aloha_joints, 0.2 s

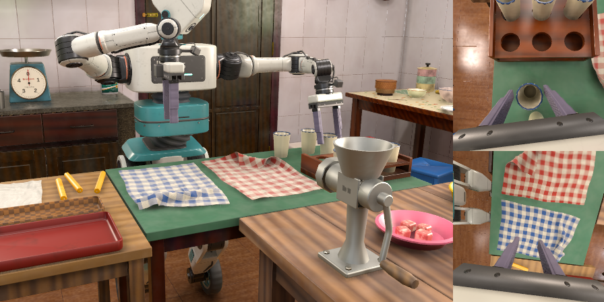R joints 107 31 -86 94 -74 102 -24, 451 -123 962, 0 0 -100, 100 0 0, 50. L joints 65 91 -63 110 84 -80 30, 417 483 832, 23 4 -97, 18 -98 0, 81. Torso joints 246. Base. Camera 1796 -519 1240, -89 38 -26, 39 92 1
[1.129, 1.584, -1.094, 1.916, 1.470, -1.393, 0.521, 0.63, 1.871, 0.534, -1.493, 1.644, -1.290, 1.780, -0.418, 0.39, 0.246, 0.000, 0.000, 0.000]

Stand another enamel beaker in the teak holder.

[1.122, 1.585, -1.098, 1.916, 1.465, -1.381, 0.523, 0.63, 1.871, 0.534, -1.493, 1.643, -1.290, 1.780, -0.418, 0.39, 0.246, 0.000, 0.000, 0.000]
